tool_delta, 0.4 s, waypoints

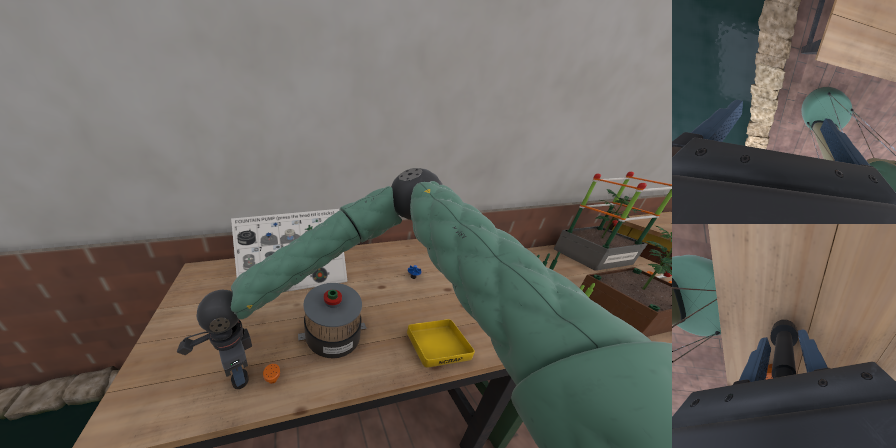R -246 600 373, 0 100 -1, -55 1 83, 40. L -628 300 105, 0 100 0, 98 0 21, 110. Base. Camera 642, 0 44 90, 100 -1 0

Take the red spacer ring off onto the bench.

R487499410500500502500 L500500500500500500500 B500500500
